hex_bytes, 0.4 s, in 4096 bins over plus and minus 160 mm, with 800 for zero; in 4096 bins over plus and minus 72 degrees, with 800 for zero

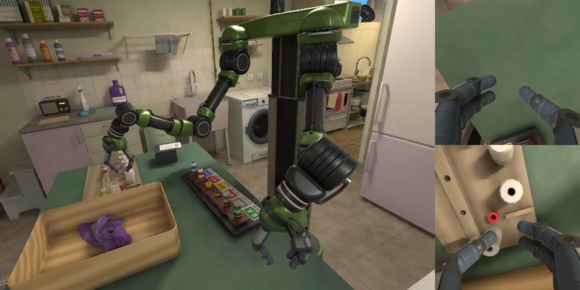R -432 421 839, 1 100 1, 97 -1 24, 27, tips 0 -23 145, 12 21 146, -12 21 146. L 106 416 356, 0 100 0, -100 0 2, 30, tips 0 24 145, 12 -23 147, -12 -23 147. Base. Camera 529, -3 38 93, 100 7 0

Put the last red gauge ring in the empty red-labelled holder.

81671F8AF800800800C92800800800800800800800800800800800800800800800C30800800800800800800800800800800800800
